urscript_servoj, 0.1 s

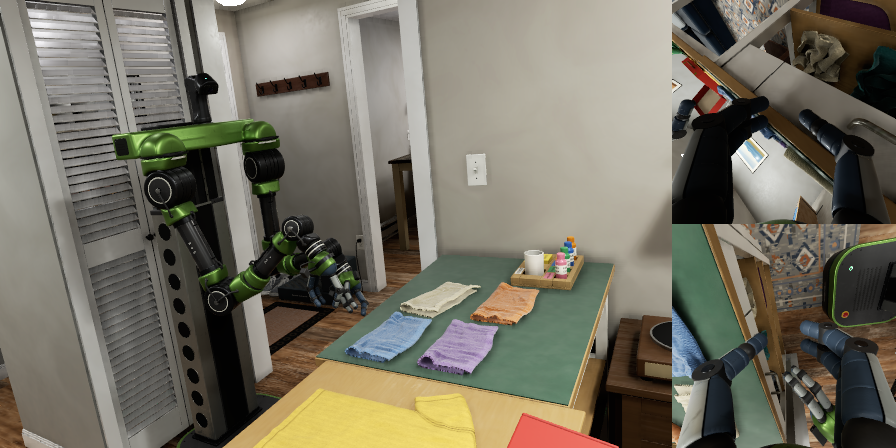R joints -17 13 120 -13 -94 -165, 524 -99 889, 1 0 -100, -100 5 -1, 36, tips 0 -27 145, 12 26 146, -12 26 147. L joints -17 -8 118 -12 -75 -60, 529 49 806, 59 -61 -53, 25 76 -61, 33, tips 0 25 145, 12 -25 147, -12 -25 146. Torso joints 516. Base. Camera 1378 -1255 1437, -55 81 -22, 83 54 -12
servoj([-0.3028, 0.2237, 2.0999, -0.2186, -1.6488, -2.8776]) # right
rq_move(182) # right
set_thumb([0.000, -0.027, 0.145]) # right
set_index([0.012, 0.026, 0.146]) # right
set_middle([-0.012, 0.026, 0.147]) # right
servoj([-0.2954, -0.1374, 2.0616, -0.2028, -1.3083, -1.0539]) # left
rq_move(188) # left
set_thumb([0.000, 0.025, 0.145]) # left
set_index([0.012, -0.025, 0.147]) # left
set_middle([-0.012, -0.025, 0.146]) # left
set_torso([0.516])
set_base([0.000, 0.000, 0.0000])

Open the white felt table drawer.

set_middle([-0.012, 0.027, 0.147]) # right
servoj([-0.2845, -0.1760, 2.0511, -0.1920, -1.2662, -0.8347]) # left
rq_move(189) # left
set_thumb([0.000, 0.026, 0.146]) # left
set_base([0.000, 0.000, 0.0001])
